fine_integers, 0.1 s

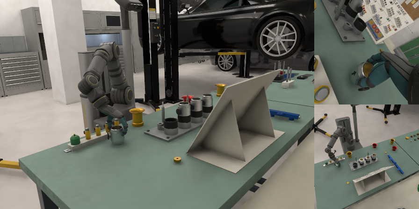R 374 -271 49, 0 0 -100, 93 37 0, 46, tips 14 11 105, 18 69 105, 2 70 105. Base. Camera 1139 -804 419, -68 68 -28, 71 70 -4
37419,-27109,4938,-17684,-25949,69,4589,1351,1119,10471,1788,6946,10528,234,6990,10504,0,0,0

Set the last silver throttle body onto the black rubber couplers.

37669,-26777,5821,-17573,-26030,65,3136,1616,4828,9261,1702,4379,9940,322,5420,10125,0,-1,1
